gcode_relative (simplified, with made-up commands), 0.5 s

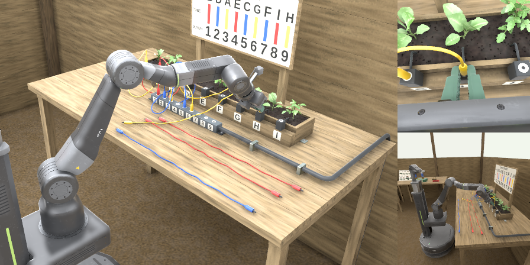R 759 -278 105, 70 1 -72, 1 -100 0, 10. Base. Camera -504 -1163 866, 63 59 -50, 70 -71 4

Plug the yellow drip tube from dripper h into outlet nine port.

G91 G1 X-2.4 Y-0.3 Z1.3 A0.0 B0.0 C0.0 S23.5
